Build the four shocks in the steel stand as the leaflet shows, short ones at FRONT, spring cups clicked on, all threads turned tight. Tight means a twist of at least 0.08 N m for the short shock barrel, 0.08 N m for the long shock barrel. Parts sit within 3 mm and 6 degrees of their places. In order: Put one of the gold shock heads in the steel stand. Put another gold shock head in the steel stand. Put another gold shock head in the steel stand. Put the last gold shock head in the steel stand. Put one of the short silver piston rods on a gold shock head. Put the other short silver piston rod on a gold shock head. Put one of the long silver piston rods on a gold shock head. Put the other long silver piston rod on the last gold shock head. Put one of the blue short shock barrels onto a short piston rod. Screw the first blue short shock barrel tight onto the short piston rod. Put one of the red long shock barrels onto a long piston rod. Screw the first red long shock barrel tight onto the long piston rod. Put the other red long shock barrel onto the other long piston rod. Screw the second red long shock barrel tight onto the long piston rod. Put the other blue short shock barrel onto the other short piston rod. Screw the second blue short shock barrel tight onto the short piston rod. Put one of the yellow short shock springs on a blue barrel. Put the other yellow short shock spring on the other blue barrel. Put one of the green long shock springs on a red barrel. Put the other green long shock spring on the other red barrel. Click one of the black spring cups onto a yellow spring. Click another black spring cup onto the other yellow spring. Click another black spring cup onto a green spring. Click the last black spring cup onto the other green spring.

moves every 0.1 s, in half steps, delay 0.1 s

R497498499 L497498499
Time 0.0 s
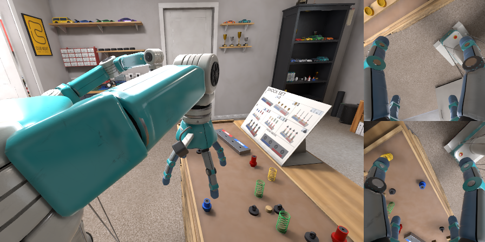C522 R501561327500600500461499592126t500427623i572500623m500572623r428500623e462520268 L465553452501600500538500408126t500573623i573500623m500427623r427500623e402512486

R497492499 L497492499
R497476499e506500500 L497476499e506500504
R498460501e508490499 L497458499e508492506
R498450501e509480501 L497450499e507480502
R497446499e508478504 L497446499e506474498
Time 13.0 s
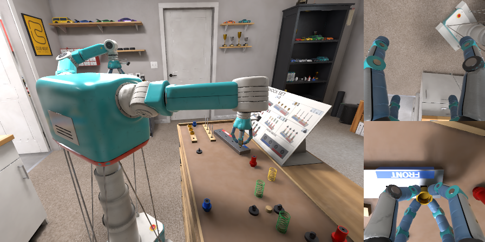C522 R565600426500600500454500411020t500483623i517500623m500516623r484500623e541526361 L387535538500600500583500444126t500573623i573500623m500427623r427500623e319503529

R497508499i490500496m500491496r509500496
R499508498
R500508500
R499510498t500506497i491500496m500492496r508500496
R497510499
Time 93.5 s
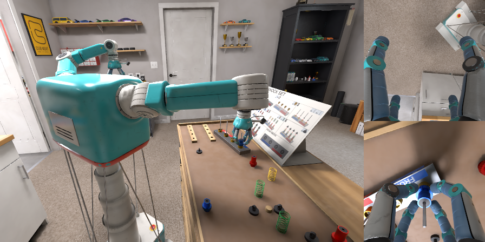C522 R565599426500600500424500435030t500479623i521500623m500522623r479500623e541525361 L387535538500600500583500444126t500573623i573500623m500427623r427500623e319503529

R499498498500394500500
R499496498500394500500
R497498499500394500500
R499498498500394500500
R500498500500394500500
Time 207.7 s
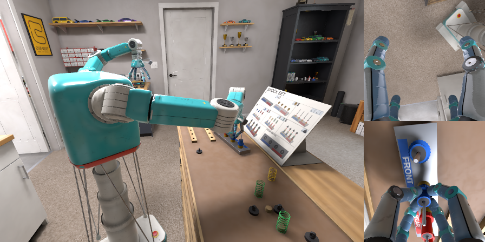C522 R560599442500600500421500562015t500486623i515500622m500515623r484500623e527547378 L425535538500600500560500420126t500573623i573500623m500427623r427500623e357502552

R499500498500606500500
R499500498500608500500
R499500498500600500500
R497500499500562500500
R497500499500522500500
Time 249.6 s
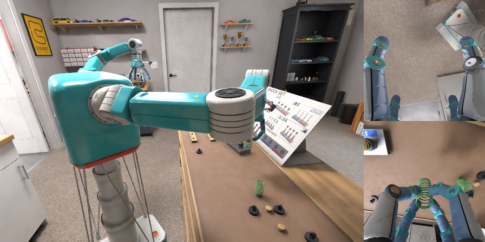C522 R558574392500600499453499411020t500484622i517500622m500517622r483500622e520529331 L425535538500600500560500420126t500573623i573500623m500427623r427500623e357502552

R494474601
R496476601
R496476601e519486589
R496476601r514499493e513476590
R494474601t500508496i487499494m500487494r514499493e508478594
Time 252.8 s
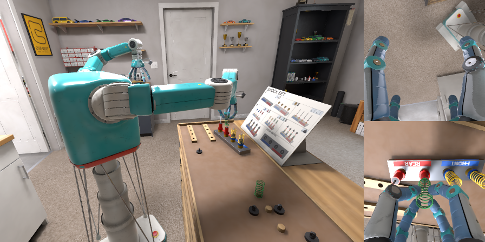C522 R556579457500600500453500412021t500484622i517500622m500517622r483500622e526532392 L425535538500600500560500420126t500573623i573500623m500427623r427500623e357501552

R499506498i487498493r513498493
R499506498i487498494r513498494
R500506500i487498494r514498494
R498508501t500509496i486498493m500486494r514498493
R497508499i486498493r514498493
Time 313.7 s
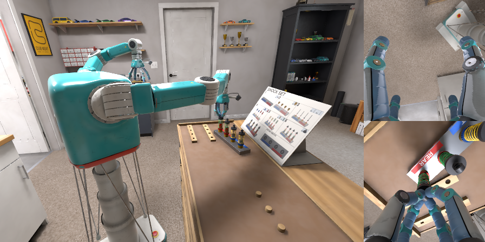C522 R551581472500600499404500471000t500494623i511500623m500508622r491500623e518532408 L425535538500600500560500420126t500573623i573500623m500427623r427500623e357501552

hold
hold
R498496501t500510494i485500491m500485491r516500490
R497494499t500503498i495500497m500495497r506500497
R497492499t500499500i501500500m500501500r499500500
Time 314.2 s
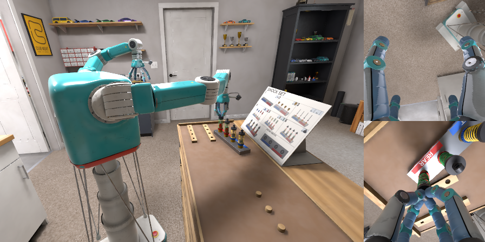C522 R551581472500600499404500471001t500494623i511500623m500508622r490500624e518532408 L425535538500600500560500420126t500573623i573500623m500427623r427500623e357501552

R499488498t500498500i502500500m500502500r498500500
R497472499t500497500i503500500m500503500r497500500
R494456500t500496500i504500500m500504500r496500500
R469450515t500487500i511500500m500512500r489500499
R440454528t500482500i516500500m500517500r485500499
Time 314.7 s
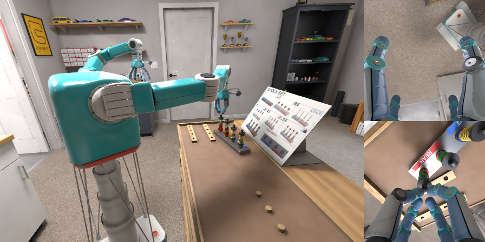C522 R550574473500600500404500471010t500489623i515500623m500512623r486500624e519529408 L425535538500600500560500420126t500573623i573500623m500427623r427500623e357501552

R420462537i512500500
R411468542
R409472543i502500500
R409474543
R413476542
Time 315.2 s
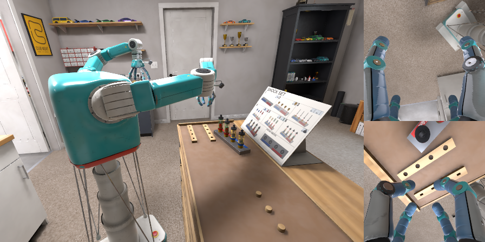C522 R528566484500600499404500471042t500472623i528500623m500528623r472500623e515525413 L425535538500600500560500420126t500573623i573500623m500427623r427500623e357501552

R420478537
R439490527
R460502518
R482506508
R494500502502500499500
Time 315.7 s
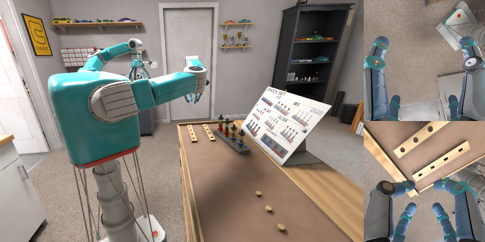C522 R512564492500600499404500471043t500472623i528500623m500528623r472500623e509523421 L425535538500600500560500420126t500573623i573500623m500427623r427500623e357501552

hold
hold
R465498495
R430498494
R415496492e500496500 Le500500500
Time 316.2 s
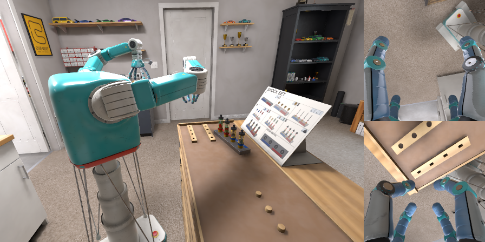C522 R507564491500600500404500471043t500472623i528500623m500528623r472500623e509524421 L425535538500600500560500420126t500573623i573500623m500427623r427500623e357501552

R417496492e496494506
R434498492e494498508
R452498495
R473498496
hold
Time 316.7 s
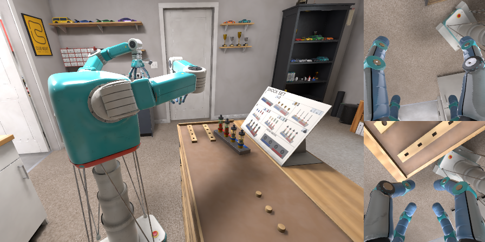C522 R490564490501600500404500471043t500472623i528500623m500528623r472500623e508523422 L425535538500600500560500420126t500573623i573500623m500427623r427500623e357501552

hold
hold
hold
hold
hold
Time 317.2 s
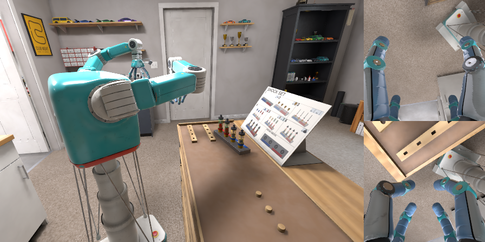C522 R489564490500600500404500471043t500472623i528500623m500528623r472500623e508523422 L425535538500600500560500420126t500573623i573500623m500427623r427500623e357501552

hold
hold
hold
hold
hold
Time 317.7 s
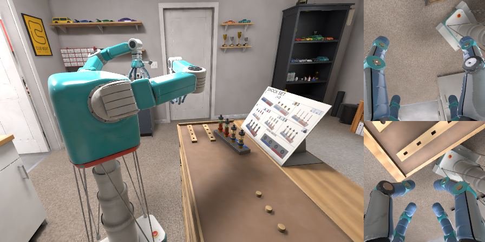C522 R489564490500600500404500471043t500472623i528500623m500528623r472500623e508523422 L425535538500600500560500420126t500573623i573500623m500427623r427500623e357501552

done
